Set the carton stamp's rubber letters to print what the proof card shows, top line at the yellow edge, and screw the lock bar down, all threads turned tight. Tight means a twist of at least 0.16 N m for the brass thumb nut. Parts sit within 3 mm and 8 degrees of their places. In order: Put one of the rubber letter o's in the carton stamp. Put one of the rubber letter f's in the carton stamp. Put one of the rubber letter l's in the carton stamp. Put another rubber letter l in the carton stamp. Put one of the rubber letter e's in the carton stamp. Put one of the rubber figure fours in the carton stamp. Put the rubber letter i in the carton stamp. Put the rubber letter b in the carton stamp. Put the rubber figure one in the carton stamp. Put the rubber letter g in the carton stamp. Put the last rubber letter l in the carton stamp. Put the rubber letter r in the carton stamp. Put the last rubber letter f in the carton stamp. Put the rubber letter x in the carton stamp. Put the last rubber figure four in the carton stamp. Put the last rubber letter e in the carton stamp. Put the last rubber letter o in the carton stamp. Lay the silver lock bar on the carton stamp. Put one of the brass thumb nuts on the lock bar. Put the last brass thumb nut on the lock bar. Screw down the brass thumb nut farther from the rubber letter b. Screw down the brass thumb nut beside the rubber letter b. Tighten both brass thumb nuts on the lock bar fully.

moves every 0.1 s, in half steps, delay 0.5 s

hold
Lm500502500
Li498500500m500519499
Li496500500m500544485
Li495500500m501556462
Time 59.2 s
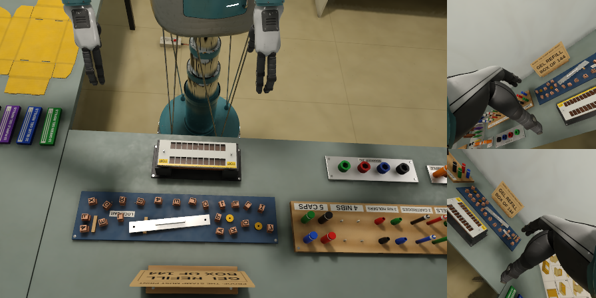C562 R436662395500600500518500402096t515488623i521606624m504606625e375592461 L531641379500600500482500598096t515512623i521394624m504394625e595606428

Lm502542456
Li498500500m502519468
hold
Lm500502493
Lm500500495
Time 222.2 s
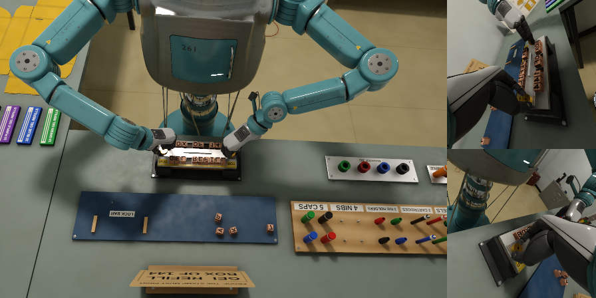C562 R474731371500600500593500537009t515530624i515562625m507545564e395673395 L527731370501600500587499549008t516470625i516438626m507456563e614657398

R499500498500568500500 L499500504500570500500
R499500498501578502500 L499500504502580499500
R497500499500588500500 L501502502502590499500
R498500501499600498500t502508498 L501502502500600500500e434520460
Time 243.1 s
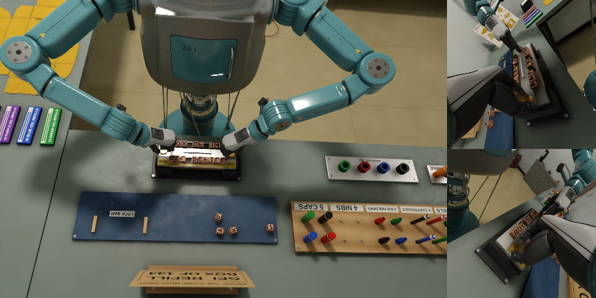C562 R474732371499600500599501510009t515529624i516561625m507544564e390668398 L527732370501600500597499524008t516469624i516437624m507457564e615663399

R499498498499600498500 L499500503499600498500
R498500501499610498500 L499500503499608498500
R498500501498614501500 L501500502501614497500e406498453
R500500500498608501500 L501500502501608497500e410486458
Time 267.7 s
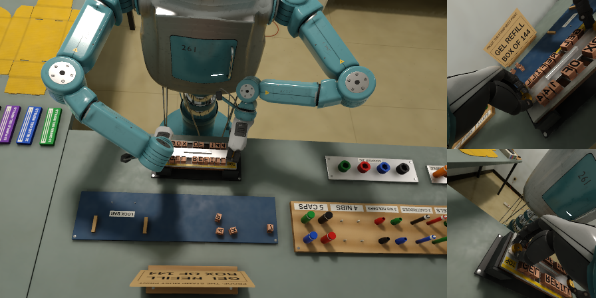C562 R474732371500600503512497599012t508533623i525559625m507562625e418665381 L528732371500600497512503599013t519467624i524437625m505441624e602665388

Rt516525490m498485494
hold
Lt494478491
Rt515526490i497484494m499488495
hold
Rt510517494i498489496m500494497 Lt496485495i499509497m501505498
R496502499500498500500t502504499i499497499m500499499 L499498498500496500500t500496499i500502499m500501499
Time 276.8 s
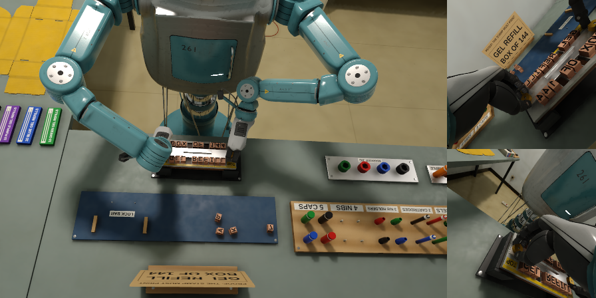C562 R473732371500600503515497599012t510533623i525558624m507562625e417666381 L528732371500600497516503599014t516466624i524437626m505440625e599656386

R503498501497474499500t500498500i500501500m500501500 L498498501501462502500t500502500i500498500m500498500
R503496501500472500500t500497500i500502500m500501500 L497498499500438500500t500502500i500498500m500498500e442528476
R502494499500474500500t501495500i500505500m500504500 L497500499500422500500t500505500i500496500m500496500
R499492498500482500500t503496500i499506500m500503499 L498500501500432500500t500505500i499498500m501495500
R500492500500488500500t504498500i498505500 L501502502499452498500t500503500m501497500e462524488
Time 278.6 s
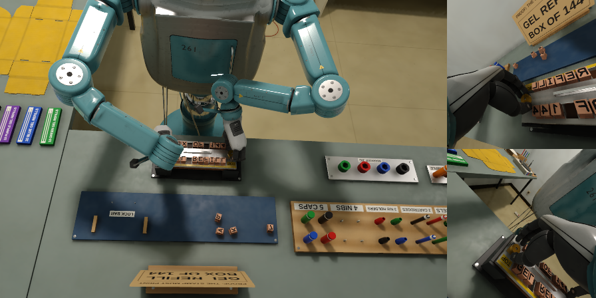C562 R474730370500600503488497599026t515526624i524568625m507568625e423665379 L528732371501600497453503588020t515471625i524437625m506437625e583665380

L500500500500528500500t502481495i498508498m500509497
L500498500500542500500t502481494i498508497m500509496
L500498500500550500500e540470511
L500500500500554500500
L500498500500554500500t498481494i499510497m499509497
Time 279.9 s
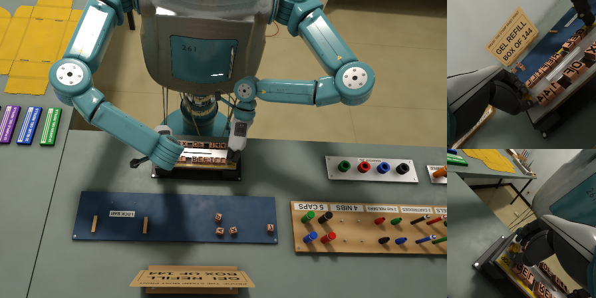C562 R474730370500600503488497599026t515526624i524568625m507568625e423665379 L528732371500600497512503599014t518468624i524437625m506441624e598657386

L500500500
hold
Lt497477491
hold
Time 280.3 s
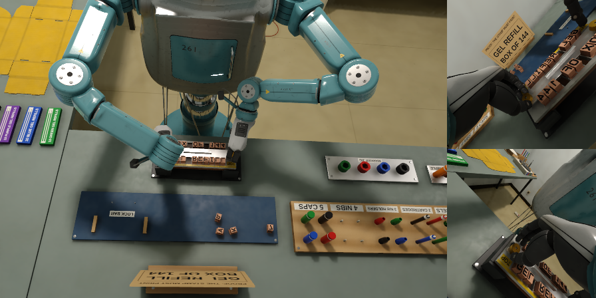C562 R474730370500600503488497599026t515526624i524568625m507568625e423665379 L528732371500600497515503599014t517468624i524437625m506441624e599656386

L500500500
hold
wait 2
L498498501500496500500t499484495i498511497m500506498
L496498499500492500500t500495499i499503499m500502499
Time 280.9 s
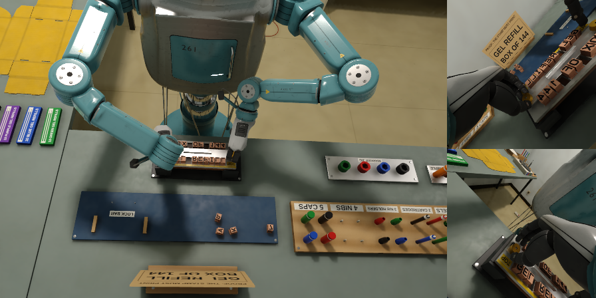C562 R474730370500600503488497599026t515526624i524568625m507568625e423665379 L528732371499600497515503599013t515467624i524437625m506441624e600656386

L494498500500480500500t500501500i500499500m500499500
L496498501500466500500t500501500i500498500m500498500
L496498499500442500500t501501500i500498500m500498500e444524476
L497498499500424500500t501501500i500497500m500498500
L497500499500432500500t501503499i500497500m500497499
L498500501499450498500m500497499
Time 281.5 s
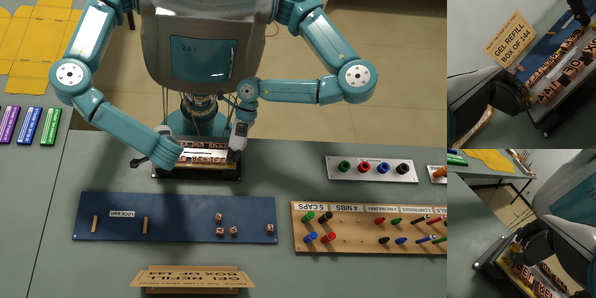C562 R474730370500600503488497599026t515526624i524568625m507568625e423665379 L528732371499600497512503599015t515468624i524437626m507441625e599657386

L500500500499474498500
Lt500501500m500497500
Lm500498501
L500500500500500500500t500500501
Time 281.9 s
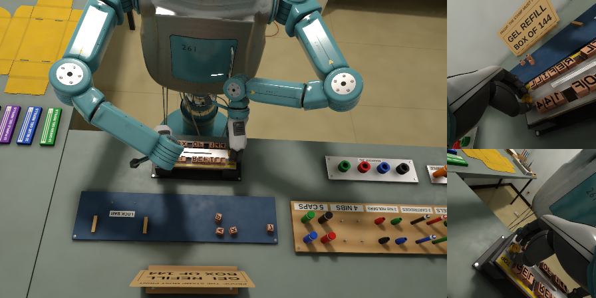C562 R474730370500600503488497599026t515526624i524568625m507568625e423665379 L528732371500600497474503597021t514471624i524434626m507438625e589662382

Lt500499501i500504500m500501501
L500502500t500497501i500506500m500505500
Lt500495500i500506500
Lt500495500i500506500m500505500
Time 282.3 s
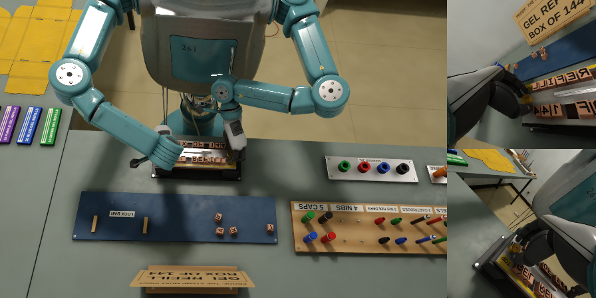C562 R474730370500600503488497599026t515526624i524568625m507568625e423665379 L528732370501600497453503588026t515473623i524432626m507434624e584666380

Lt500499500i500506500m500505500
Lt501494499i499503499m500502499
Lt502484495i498507497m499506497
L499502503t503474490i497511495m499510494
L501500502500502500500t503473489i498512495
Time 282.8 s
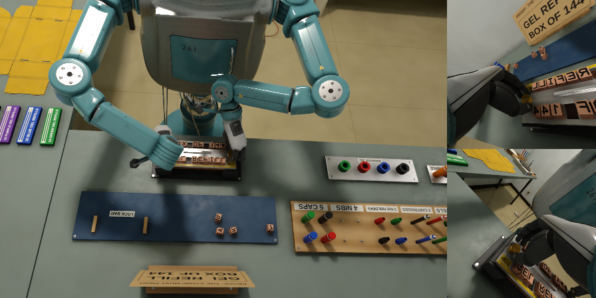C562 R474730370500600503488497599026t515526624i524568625m507568625e423665379 L528732370501600497453503588020t515471625i524437626m507437625e584666380

L500500500500514500500t504473490i498514495m500512495e511488500
L502500499500526500500
L500498500500540500500t503477492i497512496m500511496
L500498500500550500500t501482494i497510497m499508497e538470512
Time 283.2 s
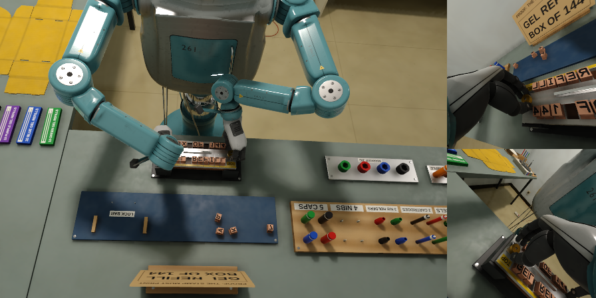C562 R474730370500600503488497599026t515526624i524568625m507568625e423665379 L528732371501600497453503588017t515470625i524439626m506439625e584666380

L500500500500554500500t499480493i497512496m499508496
L498500501500554500500t498477491i498514495m500509496
L498500501500548500500t497475490i498516494m500510495
L500500500500538500500t495475491e533480516
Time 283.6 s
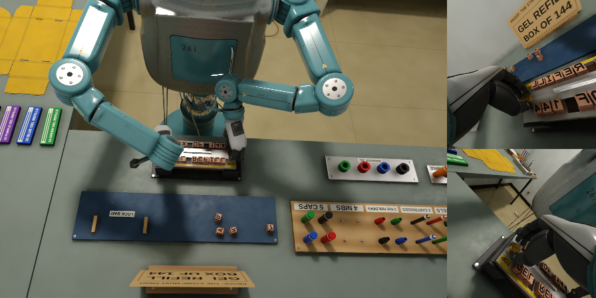C562 R474730370500600503488497599026t515526624i524568625m507568625e423665379 L528732371501600498465503594015t517469624i525439625m506440625e586664381

L498498501501522502500t494475490m500509496
L498498501
hold
hold
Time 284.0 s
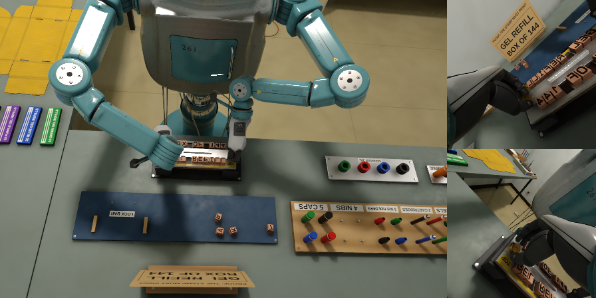C562 R474730370500600503488497599026t515526624i524568625m507568625e423665379 L528732371500600497502503600014t520468624i524438626m506441624e594659384

hold
L500500500
hold
hold
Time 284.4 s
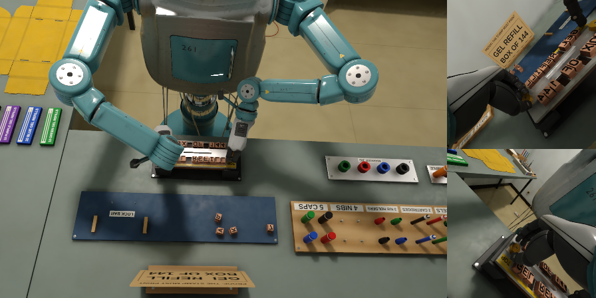C562 R474730370500600503488497599026t515526624i524568625m507568625e423665379 L528732371500600498515502599014t516468624i524438626m506442624e599656386

hold
L500500500
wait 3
L497498499500494500500t499483494i498512496m500505498
L496498499500488500500t500495498i499503499m500501499
L496498499500482500500t500501500i500499500m500499500
L496496499500476500500t501501500i500498500m500499500
L496496499500474500500t501501500i500498500m500498500
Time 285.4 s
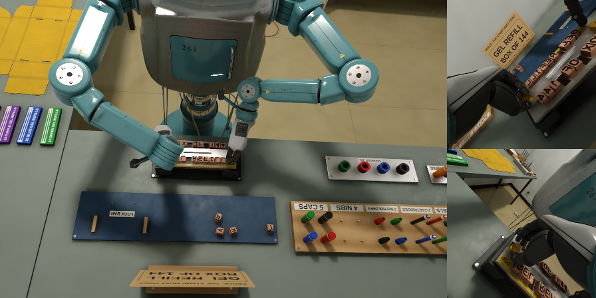C562 R474730370500600503488497599026t515526624i524568625m507568625e423665379 L528732371499600498515503599013t515468624i524438626m506442624e600656386

L498494501499476498500t501501500i500497500m500498500
L500492500500480500500t501503500i500495500m500495500
L500490500500486500500t501504500i500497500m500494500
Lt500502500
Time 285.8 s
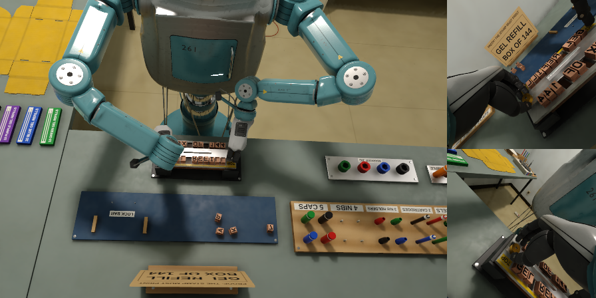C562 R474730370500600503488497599026t515526624i524568625m507568625e423665379 L528732371500600498507502600016t514470624i524437626m506441624e598658385

hold
Li499500500m500499501
hold
R500500500500496500500 L500500500500496500500e492494496
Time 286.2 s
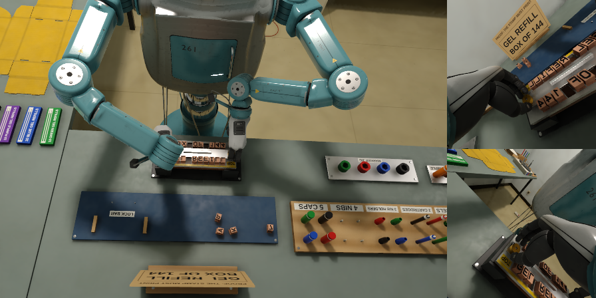C562 R474730370500600503488497599026t515526624i524568625m507568625e423665379 L528731371500600497490503599021t515472624i524434626m506437625e593660383

R500500500500480500500 L500500500500480500500
R500500500500462500500 L498500501500462500500
R500500500498452501500 L498500501500452500500
R503500501498452501500 L500500500500454500500e457512488
R501500502501470502500 L500500500500470500500
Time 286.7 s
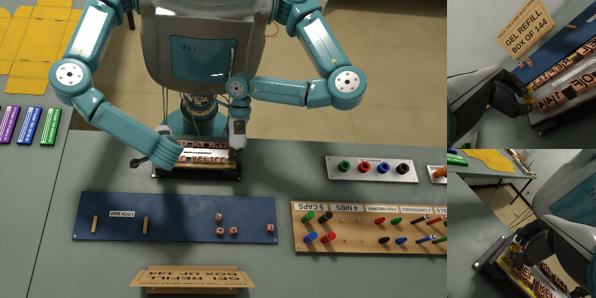C562 R474730370500600503488497599026t515526624i524568625m507568625e423665379 L528730371500600498487502599027t515474624i524432626m506432625e593660383

R500500500
R499500498500498500500
hold
hold
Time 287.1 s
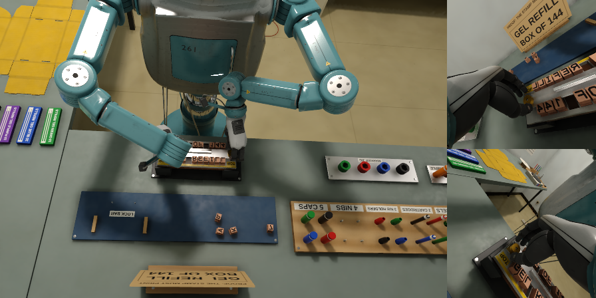C562 R474730370499600502465498594026t515526624i524568625m507568625e427665378 L528730371501600498465502594027t515474624i524432626m506432626e587663381

R501504502 L498506501
R501510502t500503500i500499500m500498500 L498510501t500498500i500504500m500503500
R501510502t500506500i500496500m500496500 L500510500t500495500i500507500m500506500
R500506500m500496500 L500508500
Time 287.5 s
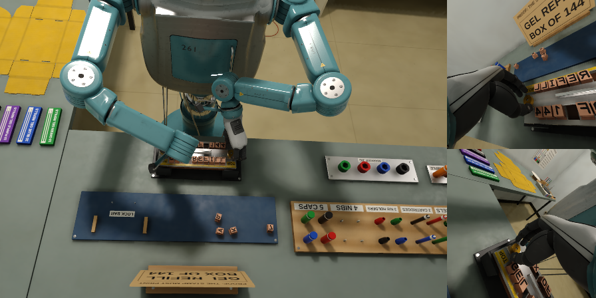C562 R474730370498600502453497588026t515526624i524568625m507568625e429664378 L528730371501600498453502588027t515474624i524432626m506432626e583663380

R500504500t500505500i500496500m500496500 Lt500496500i500507499m500506499
Rt500499499i500496500m500498500 Lt500501500i500502499m500501499
Ri500496500m500501500 Lt501491498i499506498m500505498
Rt501506499i500499500m500498500 Lt502481494i498510497m499509496
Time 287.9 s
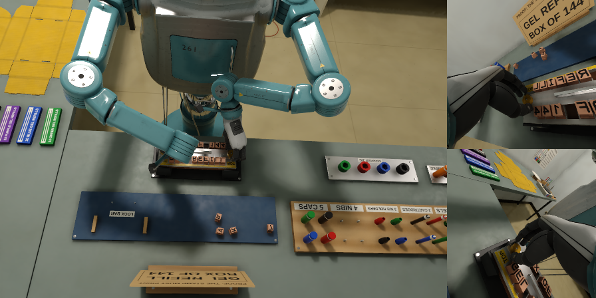C562 R474731371498600502453497588026t515527624i524567625m507567625e429665378 L527731371501600498453502588026t515474624i524433626m506433626e583664380

Rt502517496i499496499m499494498 Lt503475490i498514495m499512494
R500500500500504500500t502522494i498493498m499491497 L500500500499502498500t502476491m499512495
R500500500500514500500t502521493i498492497m499491496 L500500500499512498500i497514495m500512495
R500500500500528500500t502522492i498491496m500489495e486498503 L500500500500526500500i497514495e518480502
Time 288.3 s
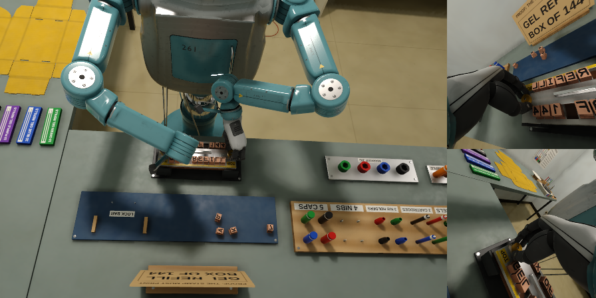C562 R474732371499600502453497588019t515530624i524563625m507564625e430665378 L527732371501600498453503588018t515471624i524438626m506437625e583664380

R501500502500542500500t503524491i498490496m500488495 L500500500500542500500
R501500502500550500500t503525490i499490496m500487494 L500500500500552500500
R501500502500554500500t505525490 L498500501501556502500
R501498502499552498500m499487494 L496498501501554502500e545472518
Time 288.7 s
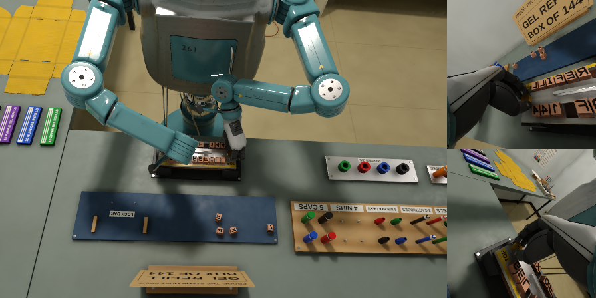C562 R474732370499600502455497589015t515533624i524562625m506563625e429665378 L527732371502600498454503589014t515468624i525440625m506439625e583664380

R501498502499538498500 L495498504500538500500t494477491m500508496
R501498502502522499500 L494498502500524500500
R503498501502514499500t511523491m499486494 L494498502501516502500
R500500500500498500500 L500500500500498500500t490477491i497517494
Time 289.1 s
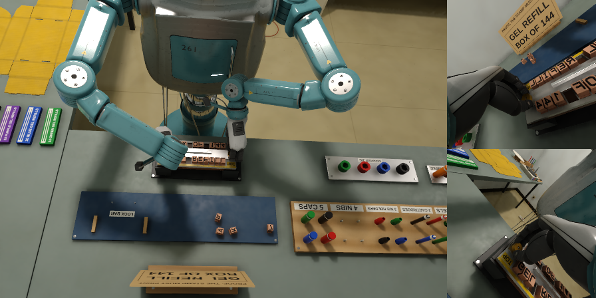C562 R473732370499600502483497599014t512533624i524561624m507564625e425666379 L528732371501600497483503598013t521468624i525439626m506441624e589660381

hold
Rt513523491
Lt489477491
hold
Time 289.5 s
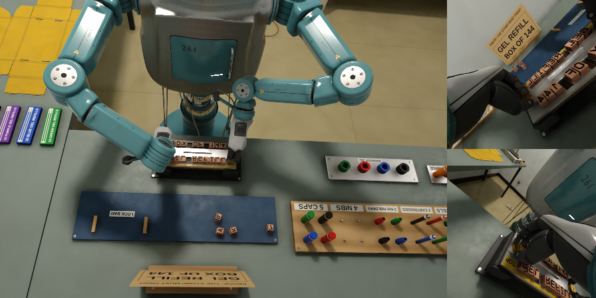C562 R473732370500600503507497600012t509534623i525560624m507564625e419667381 L528732371501600497506503600013t523468624i524438626m505442624e596656384

Rt510518494i498493498m499489496 L499500503500500500500t495484495i498513496m500505498
R501498502500496500500t503506499i499498500m500496499 L497498503501496502500t497494498i499504499m500502499
R501496504499488498500t499500500i500501500m500501500 L493498505501490502500t500501500i500499500m500499500
R501496504499480498500t500499500i500501500m500501500 L493498505501482502500t500501500i500499500m500499500
R503498501500476500500t500499499i500502499m500502499 L496496501500476500500t500502500i500498500m500499500
R503496501500474500500t500499499i500502500m500503500 L498496501500474500500t500502500i500498500m500499500e475506490
